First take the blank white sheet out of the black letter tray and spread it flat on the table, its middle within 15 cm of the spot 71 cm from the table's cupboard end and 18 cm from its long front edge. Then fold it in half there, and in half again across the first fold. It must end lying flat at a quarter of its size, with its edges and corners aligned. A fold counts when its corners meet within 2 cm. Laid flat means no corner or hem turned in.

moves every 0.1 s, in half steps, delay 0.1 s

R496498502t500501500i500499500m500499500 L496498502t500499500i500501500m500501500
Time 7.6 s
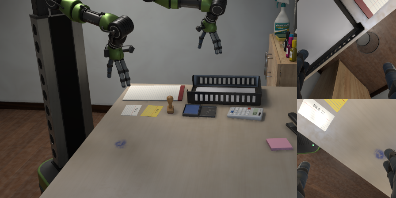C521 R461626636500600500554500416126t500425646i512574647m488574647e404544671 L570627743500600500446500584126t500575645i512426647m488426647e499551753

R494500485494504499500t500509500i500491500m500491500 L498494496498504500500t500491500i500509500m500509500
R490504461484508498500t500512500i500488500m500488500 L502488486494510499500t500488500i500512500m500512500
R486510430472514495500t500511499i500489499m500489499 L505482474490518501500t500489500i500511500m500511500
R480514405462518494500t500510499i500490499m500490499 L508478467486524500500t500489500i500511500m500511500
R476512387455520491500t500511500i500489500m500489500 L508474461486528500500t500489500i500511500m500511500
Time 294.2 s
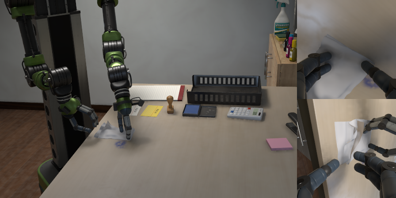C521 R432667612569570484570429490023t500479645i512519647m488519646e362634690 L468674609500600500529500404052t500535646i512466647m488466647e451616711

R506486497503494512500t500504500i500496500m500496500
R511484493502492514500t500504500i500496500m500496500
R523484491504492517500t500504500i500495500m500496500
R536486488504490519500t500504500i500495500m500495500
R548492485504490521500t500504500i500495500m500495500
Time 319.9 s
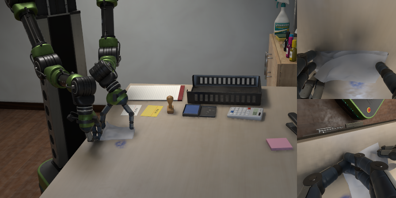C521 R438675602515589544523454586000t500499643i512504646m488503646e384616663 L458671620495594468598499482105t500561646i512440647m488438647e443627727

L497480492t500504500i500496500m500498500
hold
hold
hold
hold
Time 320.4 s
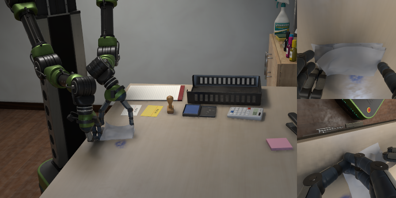C521 R438675602515589544523454586000t500499643i512504646m488503646e384616663 L458667619498596471598496482112t500565646i512436647m488437647e442625724

L494488503502498500500t500496500i500503500m500503500
L489476505502494500500t500495500i500504500
L491466505504490498500m500503500
L500466502504488498500i500501500m500501500
L510472499504488498500t500493501i500505501m500505501
L521478494504488500500t500498500i500501500m500500499
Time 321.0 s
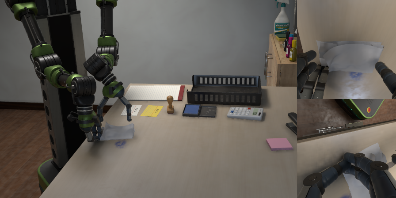C521 R438675602515589544523454586000t500499643i512504646m488503646e384616663 L457662619500596472599496486104t500560646i512439647m488440647e442624722

L529488491504490500500t500493500i500505500m500504500
L533496490506490501500t500503499i500499499m500499499
L529506489
L521514492504494498500
L510524497504496498500
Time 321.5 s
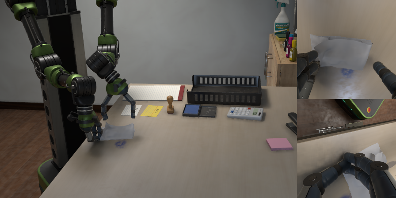C521 R438675602515589544523454586000t500499643i512504646m488503646e384616663 L462660618502597475600497494099t500558646i512442647m488442647e443621718

L500526498504498498500
L494532501504498500500
L490532503504500500500
L489532505504500502500
L489530505506500503500
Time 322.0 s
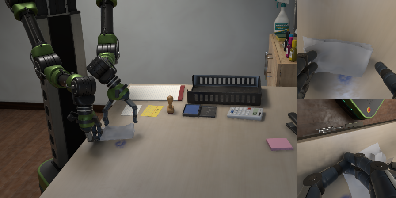C521 R438675602515589544523454586000t500499643i512504646m488503646e384616663 L462666617503598479600496496102t500560645i512441647m488441647e443620716

L493520505
L496510504502500502500
hold
hold
L502500500
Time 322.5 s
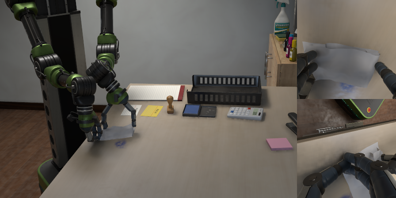C521 R438675602515589544523454586000t500499643i512504646m488503646e384616663 L461670618501598481600498495102t500560645i512441647m488441647e443620716

hold
L500504500504500500500
L496512500510500503500
L494518497514500504500
L494520497516500502500
L494518497516500500500
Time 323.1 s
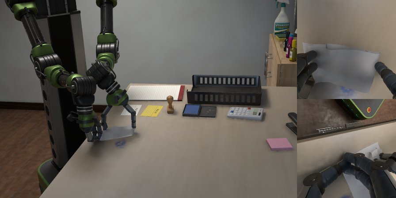C521 R438675602515589544523454586000t500499643i512504646m488503646e384616663 L460671618500599485600500495102t500560645i512441647m488441646e443618714

L494516497514500500500
L496518500512500499500
L498518502
L500516502
L500516502
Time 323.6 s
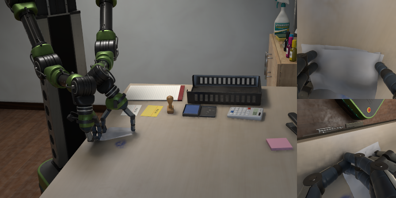C521 R438675602515589544523454586000t500499643i512504646m488503646e384616663 L460674618499600494600501496101t500560645i512441646m488442646e443613708

hold
Lt500501501
Lm500498501
hold
Lt500501500
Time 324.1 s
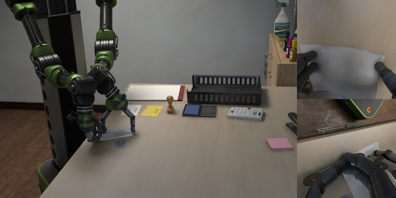C521 R438675602516589544523454586000t500499643i512504646m488503646e384616663 L460674617499600495600501496102t500560646i512441646m488441647e443613707

hold
Li500500501m500498500
L500504504
L500494504498500498500i500501501
R500512504 L500482504492500499500
R500506504 L499470506486502498500t500499500i500502500m500501500
R500496504 L501460508478504500500t500494500i500505500m500504500
R502484502 L502458514472504501500t500490501i500507501m500507501
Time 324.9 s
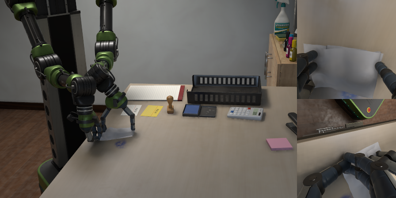C521 R438675602516589544523454586000t500499643i512504646m488503646e384617663 L459672618499600491600500495102t500560646i512442647m488440647e443616710

R506468497500500500500 L504458521468504502500t500491501i500507501m500507501
R513456489502500500500 L505460525468504502500t500505499i500495499m500497499
R526454485504500498500 L505466527470504503500m500495499
R538460482504500498500 L503474525472504503500
R548472485 L504484521478504502500
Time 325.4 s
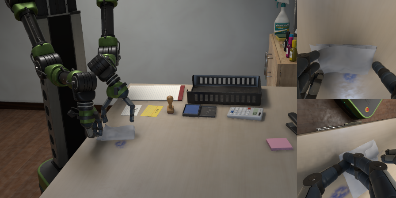C521 R440669600516588545523453585000t500499643i512502646m488503646e385614661 L460663621498595470600500492097t500557646i512444647m488443647e443625724

R549482489502498498500 L502490516484504502500t500501500i500499500
R545490497502496500500t500505498i500494497m500494497 L503492512490502501500
R534494500500494500500 L501494508494500501500
R522496502500494500500t500505498
Rt500503499i500496498m500496498 L500498502498500500500
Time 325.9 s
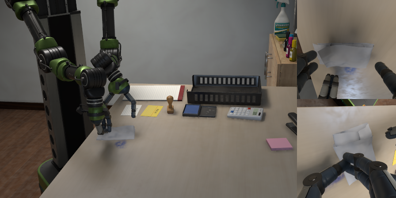C521 R450665598515587547521451584000t500498644i512503646m488503646e392606655 L461661624496591459600500490102t500560645i512441646m488441647e444629733

Rt500498501i500500499m500499500
Rt500497501i500501500m500501500
Rm500500499
Rt500499500i500499500m500499499
hold
hold
Ri500499499 L498498504
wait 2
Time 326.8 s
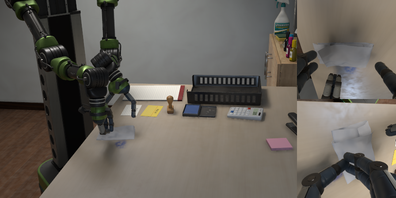C521 R451665598514587547520451585000t500496644i512504646m488504646e393605655 L461661624496591458600500490102t500560645i512441646m488441647e444629733

hold
R506508503498486500500
R512518503496474500500
R518528504494464501500
R520534504494462501500
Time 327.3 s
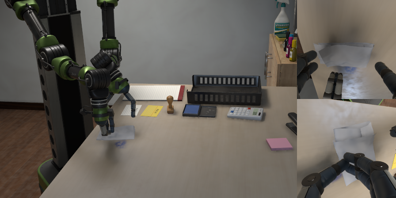C521 R452667598510587547512452587000t500496644i512504646m488504646e394604655 L460661624496591458600500490102t500560645i512441646m488441647e444630734

R516534504494472499500
R509534505t500499500
R502530504
R500524504i500498500
R498518502t500504498i500495498m500495498
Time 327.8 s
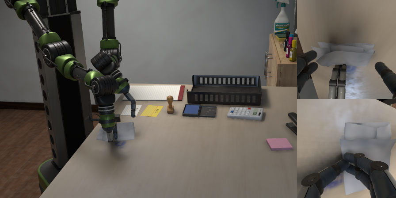C521 R455675598503589546498454589000t500497643i512504646m488504646e398600654 L461661624496591458600500490102t500560645i512441646m488441647e444630734

R498516504t500508496i500491496m500491496
Ri500489496
R498512504t500508497i500489496m500491496
R498498504i500489496m500491496
R496482504
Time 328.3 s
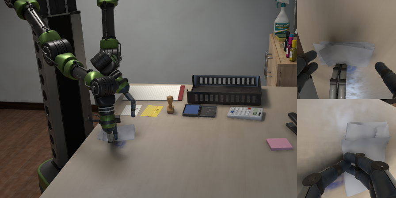C521 R455675598503589546498454589000t500499642i512504646m488503646e399599653 L460661624496591458600500490102t500560645i512441646m488441647e444629733

R483470504500500500500i500489496
R470464503m500491496
R457478503
R455498503
R468516502
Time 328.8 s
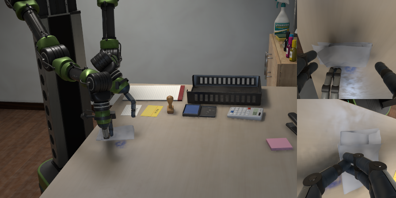C521 R450671598503589546498454589000t500499643i512502646m488503646e394605656 L461661624496591458600500490102t500560645i512441646m488441647e444630733

R484526500t500504498i500495497m500494497
R496526502t500508496i500491495m500491496
R500524502t500508496
R500518502i500491496
R498516504
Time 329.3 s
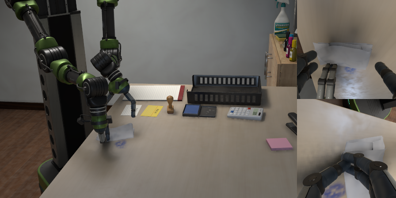C521 R447675598503589546498454589000t500499643i512503646m488503646e392607656 L460661624496591458600500490102t500560645i512441646m488441647e444630733

hold
hold
hold
R497500506
R499486506
R502468504i500490496
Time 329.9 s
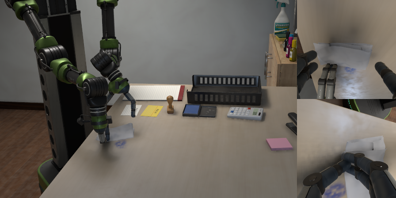C521 R447675598503589546498454589000t500499643i512503646m488503646e393606655 L460661624496591458600500490102t500560645i512441646m488441647e444629733

R506454503500502500500
R508450501500512500500
R510458501502520500500
R508472501504518500500
hold
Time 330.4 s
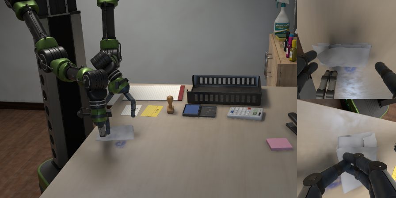C521 R448667598505589546503454589000t500499643i512502646m488503646e393607656 L460660624496591458600500490102t500560645i512441646m488441647e444630733

R502494502502504500500t500500501i500498499m500498499
Rt500496502i500501500m500501500
hold
hold
Rt500498500
